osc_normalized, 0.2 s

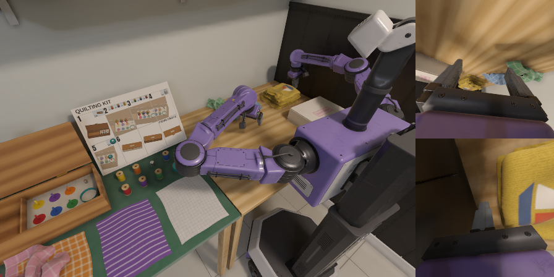R 653 -410 58, 2 -26 -97, -8 96 -26, 0. L 415 122 128, 30 -44 -85, 82 57 0, 94. Base. Camera -210 636 717, 67 -31 -67, -44 -90 -2

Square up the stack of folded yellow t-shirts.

[-0.006, 0.045, -0.044, 0.000, 0.000, 0.000, 0.95, 0.000, 0.000, 0.000, 0.000, 0.000, 0.000, -1.00, 0.000, 0.000, 0.000]
